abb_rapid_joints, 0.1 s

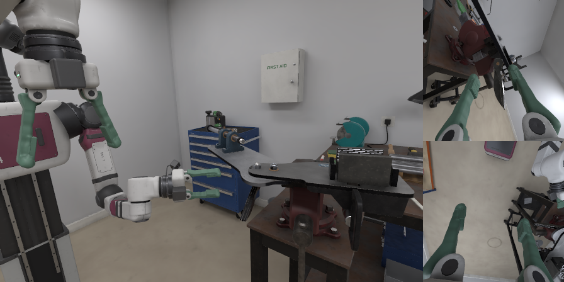R joints 110 4 11 -156 115 -156, 528 27 1306, 0 0 -100, 0 100 0, 100. L joints 11 -2 95 -76 -55 -35, 508 362 1118, 65 76 -6, 21 -11 97, 58. Torso joints 882. Camera 887 -69 1374, -65 73 -22, 76 65 -6
T_ROB_R: MoveAbsJ [110.3,3.8,10.7,-156.5,114.6,-156.2], vmax, fine, tool0;
T_ROB_R: g_MoveTo 100.0;
T_ROB_L: MoveAbsJ [10.9,-1.5,95.0,-76.1,-55.4,-34.6], vmax, fine, tool0;
T_ROB_L: g_MoveTo 57.8;
Set_torso [881.7];

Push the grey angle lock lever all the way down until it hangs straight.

T_ROB_R: MoveAbsJ [109.9,3.8,11.5,-156.4,115.1,-156.1], vmax, fine, tool0;
T_ROB_L: MoveAbsJ [16.7,-4.9,85.0,-80.3,-55.5,-37.2], vmax, fine, tool0;
